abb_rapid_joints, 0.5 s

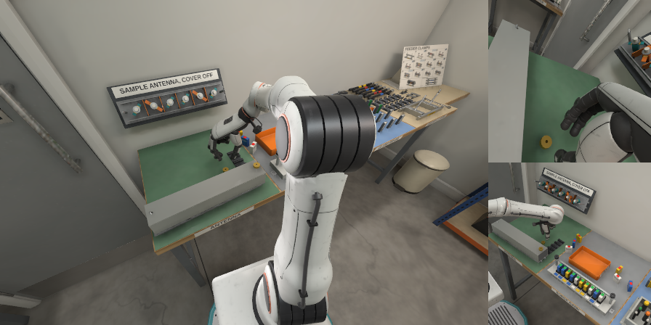R joints 13 12 102 19 79 -122, 580 21 82, 1 1 -100, 36 93 2, 35, tips 22 38 176, 34 94 178, 9 94 178, -14 57 94, -30 56 85. Torso joints 394. Base. Camera 18 130 611, 67 -23 -71, -32 -95 0
MoveAbsJ [13.2,11.9,101.9,19.1,78.9,-122.0], vmax, fine, tool0;
g_MoveTo 34.7;
Set_thumb [21.5,38.3,176.3];
Set_index [33.9,94.3,177.7];
Set_middle [8.8,94.3,177.9];
Set_ring [-14.1,57.4,93.7];
Set_little [-30.0,55.7,84.8];
Set_torso [394.2];
Set_base [0.0,0.0,0.0];

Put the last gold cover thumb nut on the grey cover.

MoveAbsJ [12.9,13.0,103.6,20.9,76.2,-123.0], vmax, fine, tool0;
Set_thumb [22.0,37.8,176.8];
Set_index [33.8,95.1,177.9];
Set_middle [9.0,94.9,177.8];
Set_ring [-14.1,57.5,93.5];
Set_little [-29.6,55.5,84.5];
Set_base [0.1,0.3,0.0];
